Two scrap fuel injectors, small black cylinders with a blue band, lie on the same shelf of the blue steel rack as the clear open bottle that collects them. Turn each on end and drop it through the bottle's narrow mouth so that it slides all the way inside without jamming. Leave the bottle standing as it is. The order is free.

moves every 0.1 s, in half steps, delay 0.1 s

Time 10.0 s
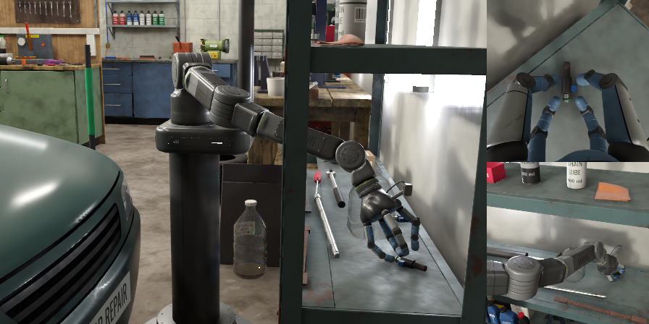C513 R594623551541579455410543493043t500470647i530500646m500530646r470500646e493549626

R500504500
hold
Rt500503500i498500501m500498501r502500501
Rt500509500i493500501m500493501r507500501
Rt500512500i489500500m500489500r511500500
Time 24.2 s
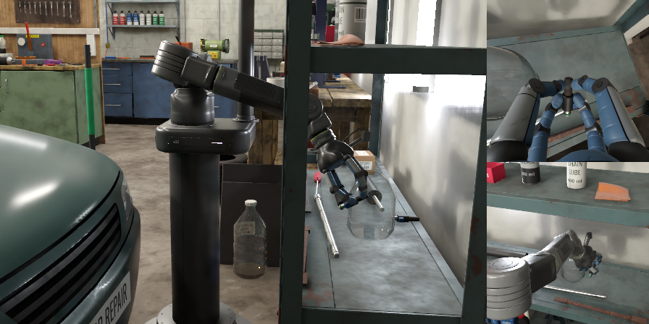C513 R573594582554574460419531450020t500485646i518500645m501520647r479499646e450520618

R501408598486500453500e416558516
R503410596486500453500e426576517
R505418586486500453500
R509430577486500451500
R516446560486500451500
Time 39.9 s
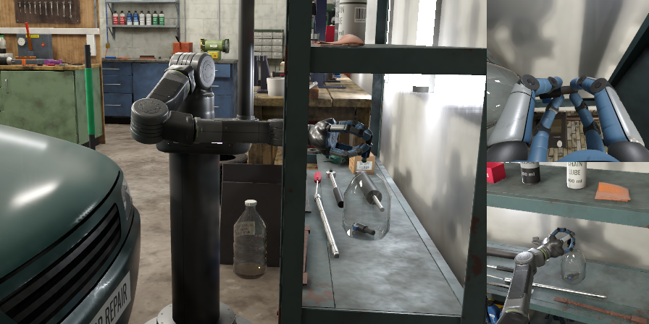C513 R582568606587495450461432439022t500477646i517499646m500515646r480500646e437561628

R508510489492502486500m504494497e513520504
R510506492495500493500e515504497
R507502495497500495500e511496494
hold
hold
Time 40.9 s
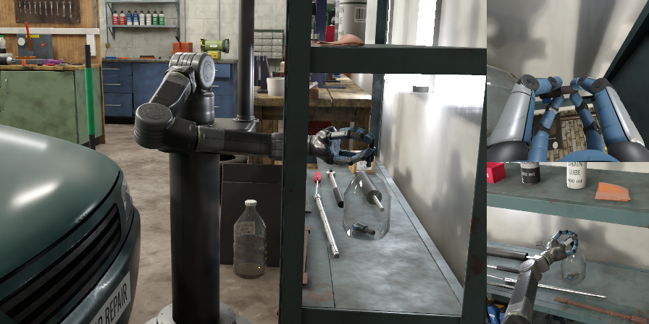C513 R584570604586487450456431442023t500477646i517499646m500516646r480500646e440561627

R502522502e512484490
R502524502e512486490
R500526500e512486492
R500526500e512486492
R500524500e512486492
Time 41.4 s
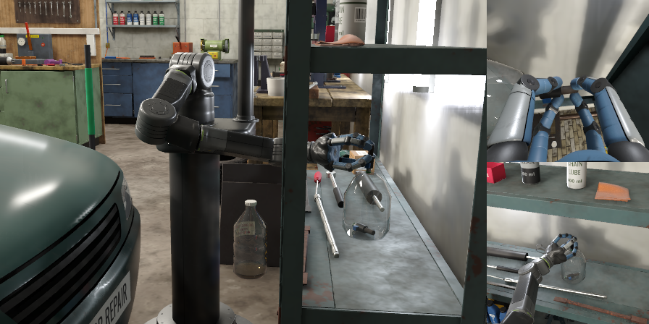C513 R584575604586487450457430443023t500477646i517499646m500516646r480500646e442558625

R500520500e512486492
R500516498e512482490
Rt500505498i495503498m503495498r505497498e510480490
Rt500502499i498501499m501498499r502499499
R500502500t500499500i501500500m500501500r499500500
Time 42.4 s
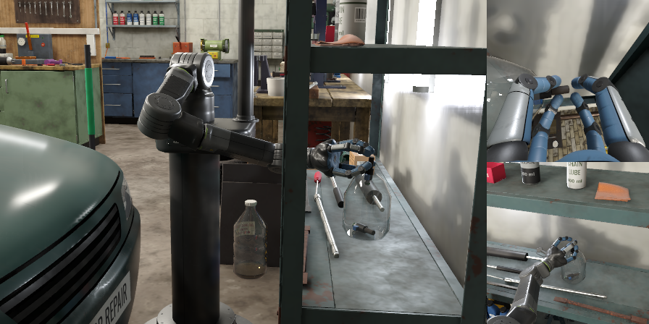C513 R584579604586487450457430443030t500473646i521500646m500519647r476500647e445555623

Rt500500501i505500500m500507500r498500500
Rt500502500
Rt500502500
hold
hold
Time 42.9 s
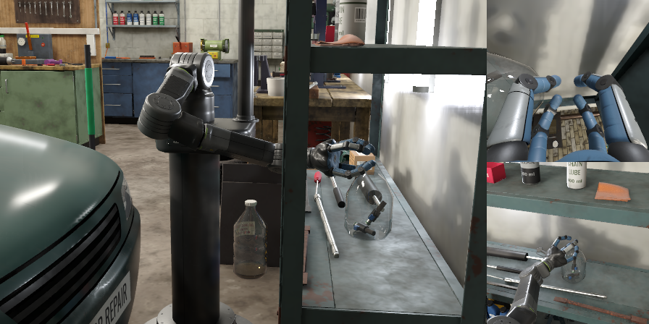C513 R584579604586487450457430443036t500474646i525500646m500525647r474500647e445555623

hold
hold
hold
hold
hold
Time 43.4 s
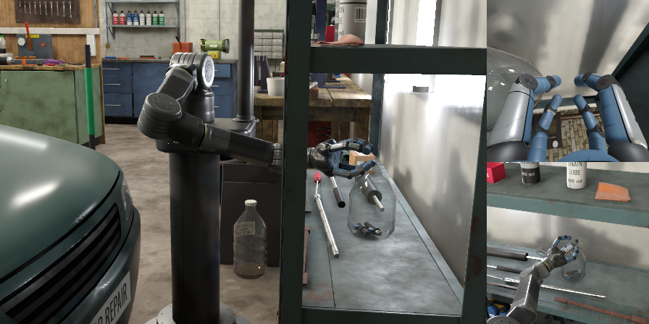C513 R584579604586487450457430443036t500474646i525500646m500526647r474500647e445555623

hold
hold
R495496503e499486496
R488490508e497470491
R473478515500500502500e486450487
R457468523501500504500t500497500i503500500m500503500r497500500e469444492
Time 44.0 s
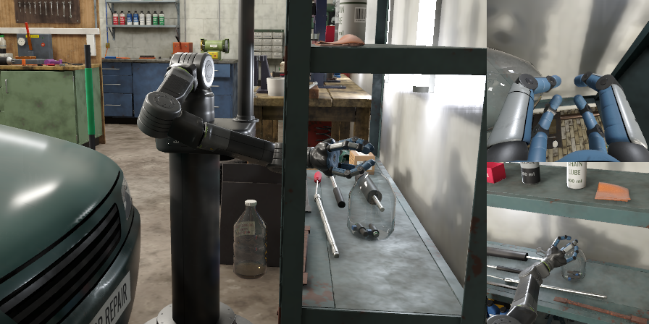C513 R583578605586487450457430443036t500474646i525500646m500526647r474500647e444551622

R437456533505500507500t500492500i509500500m500509500r491500500
R421448543506500511500t500489500i511500500m500511500r489500500
R415444546508500514500
R419450544509500516500
R437460535508500512500
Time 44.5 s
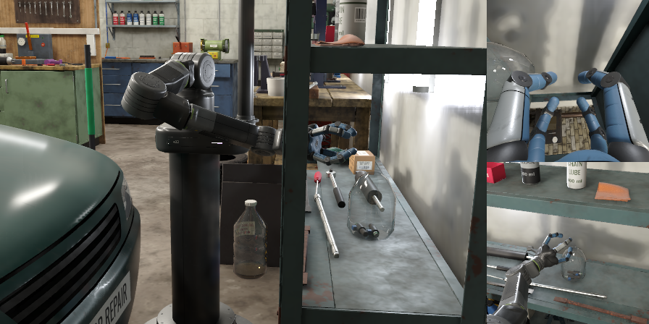C513 R568568612586495450462429441056t500464646i535500646m500536647r464500647e430535623

R457474525506500509500
R478486512
hold
hold
hold
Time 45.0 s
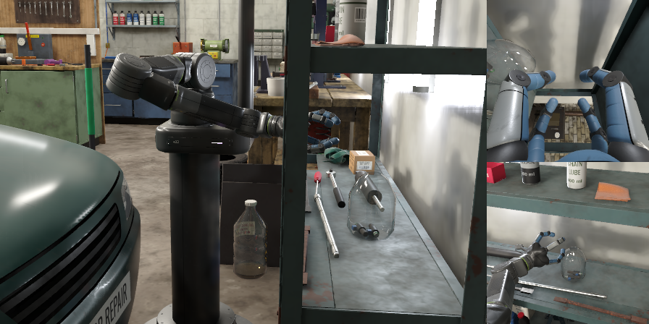C513 R561564616586502450465429438058t500463646i537500646m500537647r463500647e425528626

R500500500
hold
hold
hold
hold
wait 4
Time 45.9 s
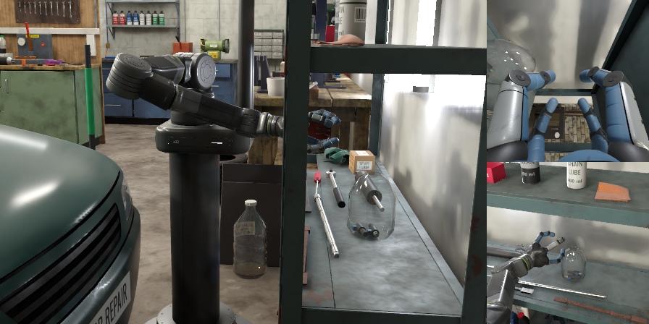C513 R561564616586501450465429438058t500463646i537500646m500537647r463500647e425528626

hold
hold
hold
hold
hold
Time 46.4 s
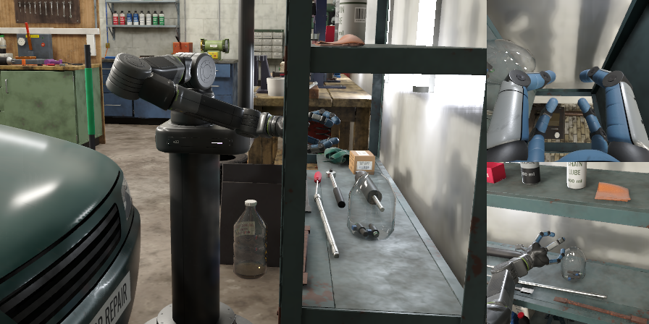C513 R561564616586502450465429438058t500463646i537500646m500537647r463500647e425528626

done
